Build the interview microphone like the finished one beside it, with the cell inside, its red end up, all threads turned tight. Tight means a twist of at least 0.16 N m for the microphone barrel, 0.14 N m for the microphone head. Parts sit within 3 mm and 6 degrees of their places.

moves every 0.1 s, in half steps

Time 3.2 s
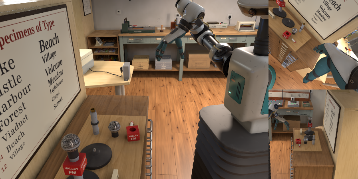C527 R543576483500600500401500487096t515488623i521606624m504606625r487607622l472604602e598562550

R498496494
R499490493e493502501
R499476493e503482500
R499458493e513456499
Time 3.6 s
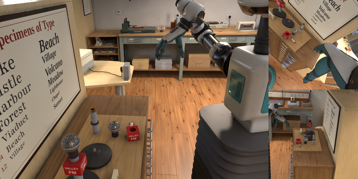C527 R543574484500600500401500487096t515488623i521606624m504606625r487607622l472604602e598561550

R499444493e520436499
R499434493e537412494
R498440491e524428497
R498444491e510442499
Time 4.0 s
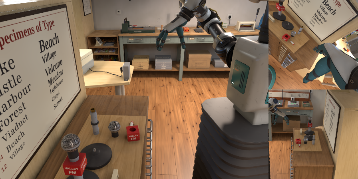C527 R544564483500600500401500487096t515488623i521606624m504606625r487607622l472604602e606544549

R496452493e493460504
R493452495e493462504
R495456494e487470503
R495462494e472486508
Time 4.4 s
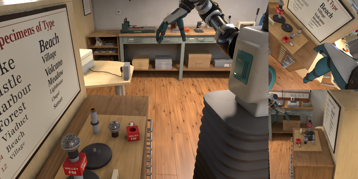C527 R543555483500600500401500487096t515488623i521606624m504606625r487607622l472604602e607534549

Re465508509
R496492493
hold
hold
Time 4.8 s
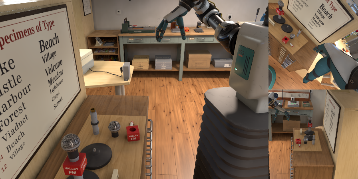C527 R543553483500600500401500487096t515488623i521606624m504606625r487607622l472604602e603535550

hold
hold
B499501503
B497506514
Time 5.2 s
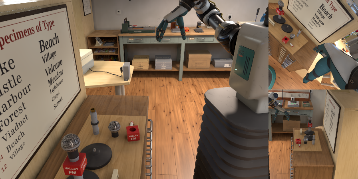C527 R543553483500600500401500487096t515488623i521606624m504606625r487607622l472604602e603534550

B494513532
B490520549
B487524560
B486525564
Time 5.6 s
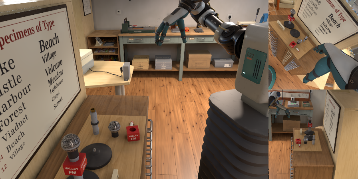C527 R541553464500600500404500472096t515488623i521606624m504606625r487607622l472604602e594533541

B487524561
B489520550
B493514535
B497505516
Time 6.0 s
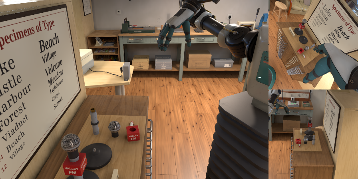C527 R542552446500600500408500460096t515488623i521606624m504606625r487607622l472604602e581535528

hold
hold
hold
hold
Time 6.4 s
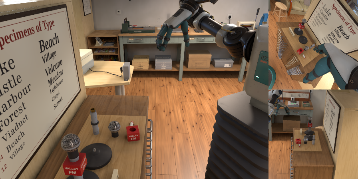C527 R541553448500600499408500460096t515488623i521606624m504606625r487607622l472604602e580535528

hold
hold
hold
hold
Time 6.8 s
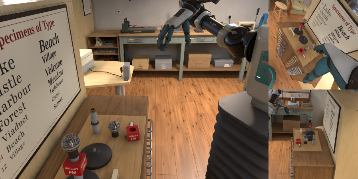C527 R542553447500600500408500460096t515488623i521606624m504606625r487607622l472604602e581534528

hold
hold
hold
Rr500499500
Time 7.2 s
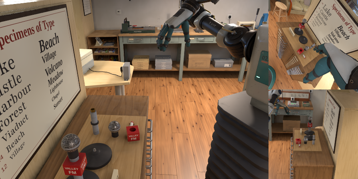C527 R541553448500600500408500460096t515488623i521606624m504606625r487607622l472604602e581534528

Ri501500500m501500500r500480501l501492504
Ri502500500m502500500r501448487l503463506
Rr502436457l507439486
Ri502500500r502456447l507444458
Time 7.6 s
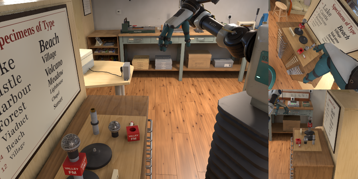C527 R541553448500600500408500460096t515488623i523605624m506606625r489546597l475553602e581534528

Rr502484459l505471452
Rr501498485l501495470
Rr500500498l500501492
Rr500500498l501500498
Rr500500498l500500498
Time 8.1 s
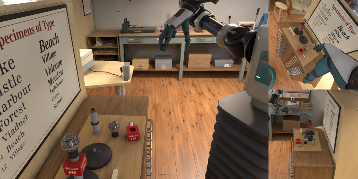C527 R541553448500600500408500460096t515488623i524605624m506606625r490540569l479539561e581534528

R501496489497500497500r500500498l500500498
R501496483493502495500r500500498
R502498477488504492500
R503498473485506489500
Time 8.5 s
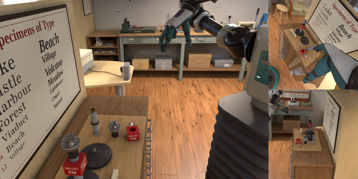C527 R542553445504600494408501462096t515488623i524605624m506606625r490540567l479539560e580535528

R505496469481506484500
R505494464477508480500
R509494458473508475500
R509492455471510472500
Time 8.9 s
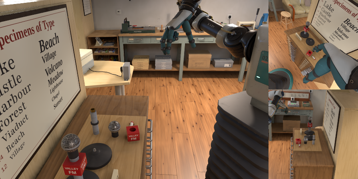C527 R544553439517596478406509466096t515488623i524605624m506606625r490540567l479539560e578536527

R510490454468514469500
R511488451466516464500
R509484450463518461500
R508478448462520453500
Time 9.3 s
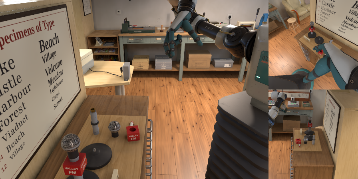C527 R547550430536581454407525472096t515488623i524605624m506606625r490540567l479539560e573541526

R505474448460522448500
R502470451460524442500
R498464452458524436500
R490462455459526432500
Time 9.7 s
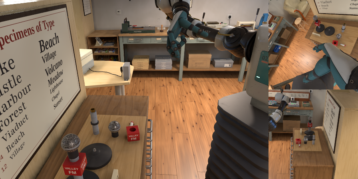C527 R548544420552547429419553476096t515488623i524605624m506606625r490540567l479539560e568547525

R485458458460528423500
R477456464462528416500
R468456469462528411500
R458458476463528405500
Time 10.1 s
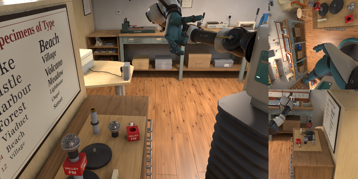C527 R543534414549495413454584470096t515488623i524605624m506606625r490540567l479539560e564555523

R446462483466528400500
R433468490466526394500
R424478497467524388500
R415490505468520384500
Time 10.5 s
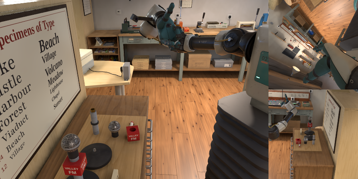C527 R531528413519455413505589455096t515488623i524605624m506606625r490540567l479539560e562568520

R407502512469516382500e504562483
R399510518468514377500e509560479
R389522525462512371500
R380538535454510365500
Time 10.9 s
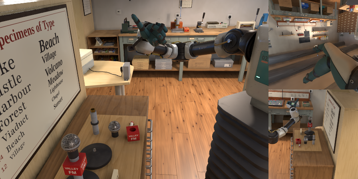C527 R507531419458445428565538434096t515488623i524605624m506606625r490540567l479539560e563580516

R369540547443512364500
R369538553439516375500
R376536555441518392500
R386540551447520406500
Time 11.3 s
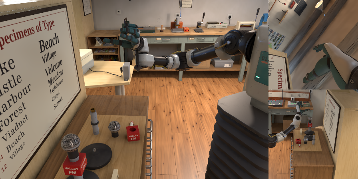C527 R480540432417474451556456429096t515488623i524605624m506606625r490540567l479539560e566592512

R399552542455520415500
R413566531462516416500
R428582518466512415500
R444596503470506417500
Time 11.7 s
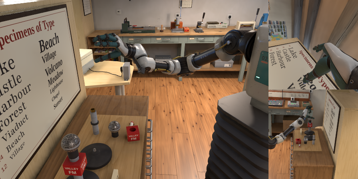C527 R463556438409515461512419443096t515488623i524605624m506606625r490540567l479539560e567598508

R463608487473500417500
R482612473477494419500
R503610461482488421500
R522606452485484425500
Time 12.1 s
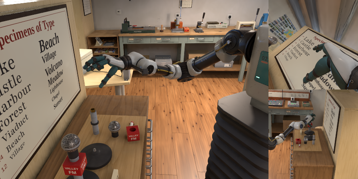C527 R460578434426549453473415454096t515488623i524605624m506606625r490540567l479539560e567603503

R536598447489480430500
R548586448497478439500
R552570453504476449500
R547552462513478463500
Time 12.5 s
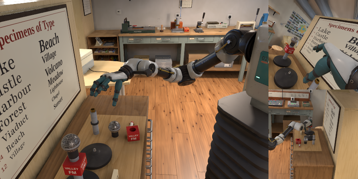C527 R470597424460572443446431451096t515488623i524605624m506606625r490540567l479539560e567607500

R537538476523480478500
R526526491529482491500
R515518503534484502500
R505510512538486510500
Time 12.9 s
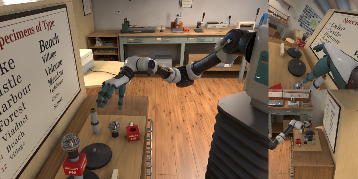C527 R476605422473585455448448432096t515488623i524605624m506606625r490540567l479539560e564608497

R499504520539488514500
R493498525538488517500
R491494529537490515500
R489492530534492515500
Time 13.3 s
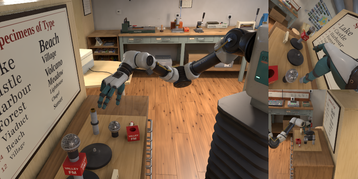C527 R474605428467591476459463417096t515488623i524605624m506606625r490540567l479539560e561607494

R490492528532494515500
R491492526527494513500
R494490521522496510500
R496490517519496507500
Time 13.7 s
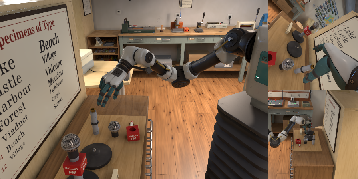C527 R472604434460591490464475410096t515488623i524605624m506606625r490540567l479539560e558606493

R498492513515498505500
R498494507508498503500
R500496503504498502500
hold
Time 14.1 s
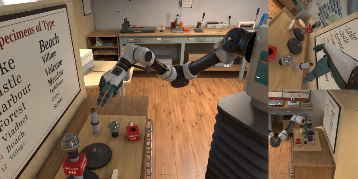C527 R471604436458591495466479408096t515488623i524605624m506606625r490540567l479539560e557605492

R502496499
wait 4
R503496497
R505494496
hold
hold
hold
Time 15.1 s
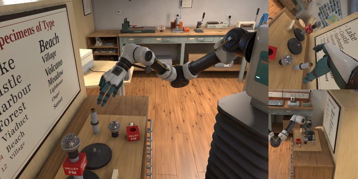C527 R471603436458591495467479408096t515488623i524605624m506606625r490540567l479539560e557605492

R499496498502500499500t500501500i500497501m500499500
R495496497502500496500t500508502i500493502m500496500r500500498l500501499
R489496496501500492500t500504501i500495501m500495500r500500499
R486498496502500490500t500508501i500495500m500495500
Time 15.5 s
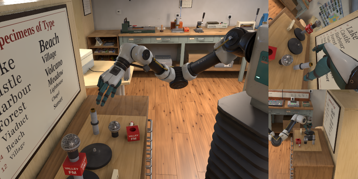C527 R470603436462592495466481408093t515493624i524599626m506602625r490540565l479539559e555605489

R482498497502502487500t500504500i500497499m500495500r500500501l500500501
R479498494501502486500t500505500i500496500m500495500
R475496495501500483500t500504500i500496500m500495500
R472498495503500482500t500505500i500494500m500495500
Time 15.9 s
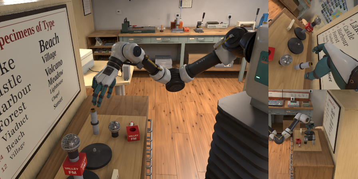C527 R465604435472596497464486408082t515499624i524594626m506596625r490540566l479539560e549605481

R472498495503500482500t500505500m501495500
R473498494503500482500t500505500i500495500m501495500
R472498495503500482500t500504500i500496500m500495500
R472498495504500480500t500504500i500495500m500495500
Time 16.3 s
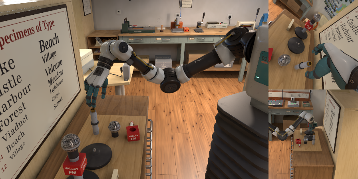C527 R459604435484599498462492408070t515505624i524588625m506590625r490540566l479539560e541600470

R472498495504500480500t500504500i500495500m500495500
R473496494503500482500t500504500i500495500m500495500
R479500494503500485500t500504500i500495500m500495500
R486504496501500489500t500504500i500495500m500495500
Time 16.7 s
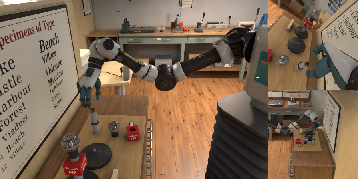C527 R455605434497600500462499408059t515509624i524582625m506584625r490540566l479539560e534592461

R493508498501500492500t500504500i500495500m500495500
R496510498t500504500m500495500
R499510498t500504500m500496500
R502510499t500501500m500499500
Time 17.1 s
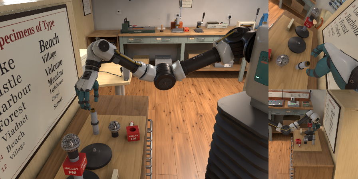C527 R453608434500600500462500408050t515514624i524578625m506579625r490540566l479539560e533590459

Rt500509499i500495499m500496499r500501498l500500498
R504500499t500502500i500499500m500499500r500501500l501500500
Rt500507499i500497500m500496499r500500499l500500499
Rt500498500i500502500m500501500r500500501l500500501
Ri500502500
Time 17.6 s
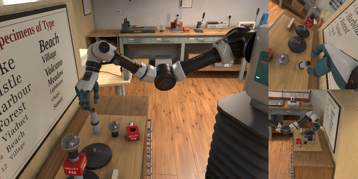C527 R453609434500600500462500408042t515519624i524575625m506576625r490540566l479539559e533591459

hold
hold
R504494499
hold
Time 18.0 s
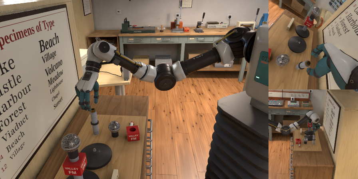C527 R453608434500600500462500408046t515516624i524578625m506578625r490540566l478539560e533591459

hold
hold
R503514500502500499500t500503500i500499500m500499500
R503530500t501510499i500496500m500496500r500500498l501500498
R504540499t500505500r500499500l501500500
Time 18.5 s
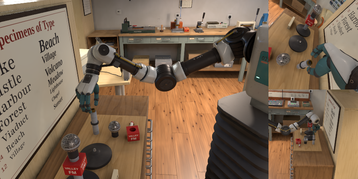C527 R454611434500600500462500408043t515519624i524577625m506577625r490540566l478539560e534592459

R504538499t500503500i500496500m500496500
R504536499t499501501i500496501m500496501r500500501
R503530497i500496500m500496500
R504518499t500503500i500495500m500496500
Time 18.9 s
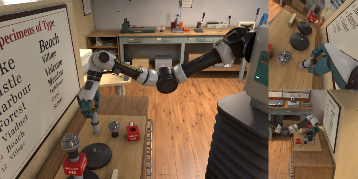C527 R454620434500600500462501408033t515523624i524571626m506571625r490540566l479539560e535595459

Rt500504500i500494500m500495500
Rt500505500i500495500m500496500
Ri500495500m500495500
R502496499t500504500i500494500m500495500
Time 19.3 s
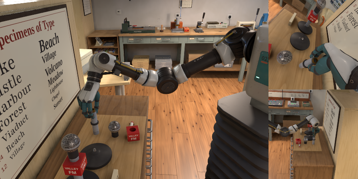C527 R454620434500600500462500408023t515528625i524565626m506566625r490540566l479539560e536595459

Rt500505500i500495500m500495500
Rt500500499i500494500m500501500
Rt501508498i499496499m500497499r500500499l500500499
Rt502520494i498492497m500492496r500500497l500500497
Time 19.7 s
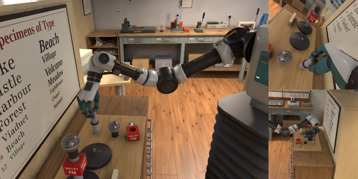C527 R453620434500600500462500408020t515528624i524561626m506564625r490540566l479539559e536595459

Rt503528490i498489495m499487495
R504496499t502521493i499490496m499491496r500500497
R504486499t502521493i499489496m499490496r500500497l501500498
R504468499m500489496r500500497l501501498
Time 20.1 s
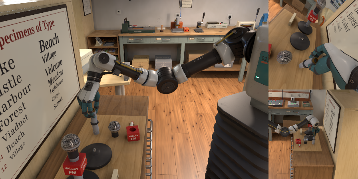C527 R454619434500600500462501408017t516530624i525561625m506564625r490540562l479540556e536595459

R505450485500496500500t501521493r500500497l501501498
R508444461500490500500t502524491i497488496m500487495r500500497l500500498
R513448430500482500500t502526490i497487495m499486494l500500498
R517458406500476500500t503529489i497486495m499485493r500501497l500500498
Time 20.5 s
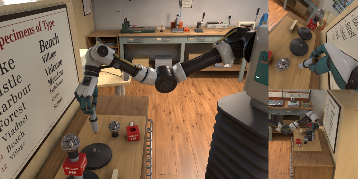C527 R455610425500600500469500405017t515530624i524561625m506564625r491540559l479540553e533591454

R521466389500472500500l500501498
R521470387500470500500
R520474392500470500500r499501499l500501499
R518482408500474500500
